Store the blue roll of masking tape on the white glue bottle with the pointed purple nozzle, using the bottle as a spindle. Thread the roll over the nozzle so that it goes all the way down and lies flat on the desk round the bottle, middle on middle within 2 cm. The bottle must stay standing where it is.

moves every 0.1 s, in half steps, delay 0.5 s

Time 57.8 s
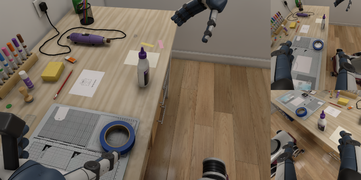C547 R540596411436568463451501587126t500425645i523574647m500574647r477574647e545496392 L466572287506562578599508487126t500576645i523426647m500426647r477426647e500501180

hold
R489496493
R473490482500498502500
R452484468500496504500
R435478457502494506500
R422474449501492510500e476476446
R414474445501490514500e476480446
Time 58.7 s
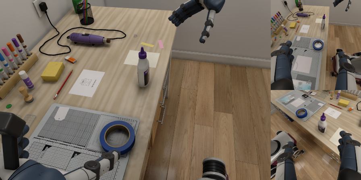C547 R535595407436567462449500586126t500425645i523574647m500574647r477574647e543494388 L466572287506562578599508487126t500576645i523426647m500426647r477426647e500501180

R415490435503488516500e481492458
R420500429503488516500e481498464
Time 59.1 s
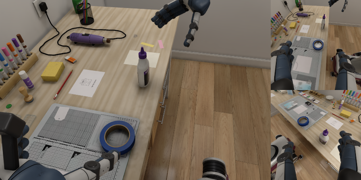C547 R517590396433562458444495583126t500425645i523574647m500574647r477574647e538490377 L466572287506562578599508487126t500576645i523426647m500426647r477426647e500501181

R440536419501492512500e466526479
R449548418501494508500e462532479
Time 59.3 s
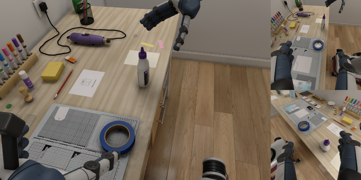C547 R506588387431557455440490579126t500425645i523574647m500574647r477574647e536488372 L466572287506562578599508487126t500576645i523426647m500426647r477426647e500501180

R457558416500496506500e456540478
R463564419e455546480
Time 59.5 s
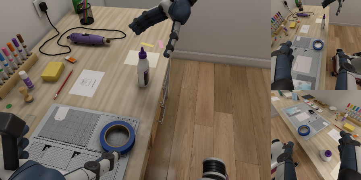C547 R499590379430554452437486576126t500425645i523574647m500574647r477574647e534489369 L466572287506562578599508487126t500576645i523426647m500426647r477426647e500501181

R470568419e454552476
R476572422
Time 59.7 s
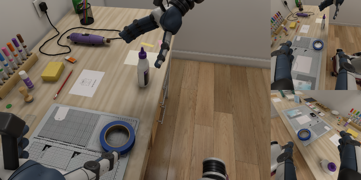C547 R493594371430551451435484575126t500425645i523574647m500574647r477574647e531491366 L466572287506562578599508487126t500576645i523426647m500426647r477426647e500501180

R480574426
R481568434
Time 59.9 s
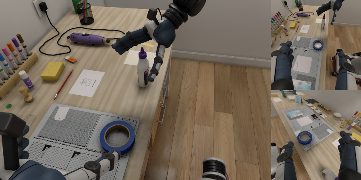C547 R488600362430550449435483574126t500425645i523574647m500574647r477574647e526495364 L466572287506562578599508487126t500576645i523426647m500426647r477426647e500501181

R487558443
R488546455
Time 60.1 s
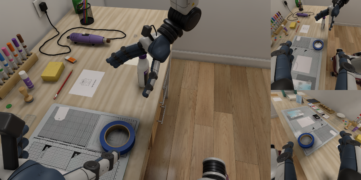C547 R486605356430550449435483574126t500425645i523574647m500574647r477574647e521500362 L466572287506562578599508487126t500576645i523426647m500426647r477426647e500501180

R492532471
R497514488
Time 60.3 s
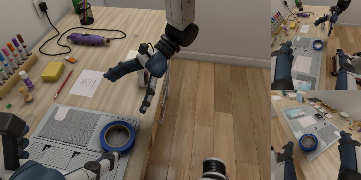C547 R483613348430550449435483574126t500425645i523574647m500574647r477574647e517507359 L466572287506562578599508487126t500576645i523426647m500426647r477426647e500501180

hold
hold
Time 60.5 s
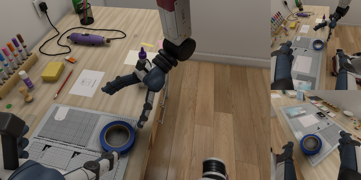C547 R482619342429550450435483574126t500425645i523574647m500574647r477574647e513513357 L466572287506562578599508487126t500576645i523426647m500426647r477426647e501501180

hold
R494516498
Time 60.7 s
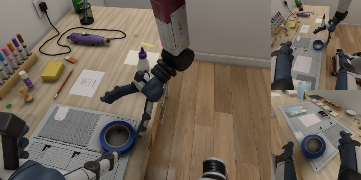C547 R481623338429550450435483574126t500425645i523574647m500574647r477574647e512516356 L466572287506562578599508487126t500576645i523426647m500426647r477426647e501501180

R487532491
R481544486e483542487
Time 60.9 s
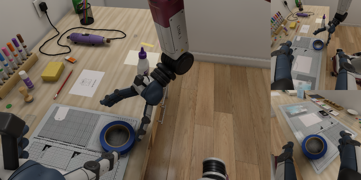C547 R481623338429550450435483574126t500425645i523574647m500574647r477574647e511516356 L466572287506562578599508487126t500576645i523426647m500426647r477426647e501501180

R477548484
R481548484
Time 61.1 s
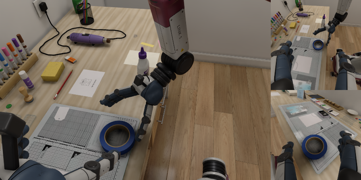C547 R481624338429550450435483574126t500425645i523574647m500574647r477574647e511516356 L466572287506562578599508487126t500576645i523426647m500426647r477426647e500501180

R485544489
R489536493
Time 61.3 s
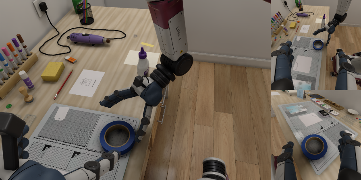C547 R480627337430550449435483574126t500425645i523574647m500574647r477574647e510519356 L466572287506562578599508487126t500576645i523426647m500426647r477426647e500501180

R494526496
R498514498
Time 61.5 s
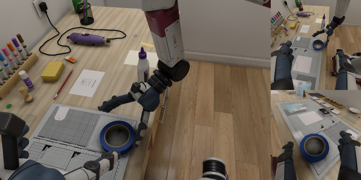C547 R477631335430550449435483574126t500425645i523574647m500574647r477574647e509524354 L466572287506562578599508487126t500576645i523426647m500426647r477426647e500501180

hold
hold
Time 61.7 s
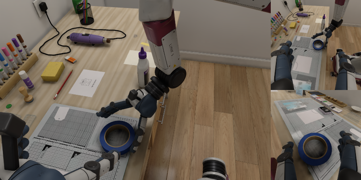C547 R476636334430550449435483574126t500425645i523574647m500574647r477574647e507529354 L466572287506562578599508487126t500576645i523426647m500426647r477426647e500501181

hold
Rt500503499r500495500
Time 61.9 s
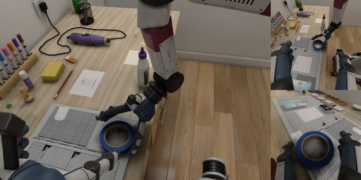C547 R475639333430550449435483574126t500425645i523574647m500574647r477574647e507532354 L466572287506562578599508487126t500576645i523426647m500426647r477426647e500501180

Rt500512504r500481505
Rt500515504r500479505
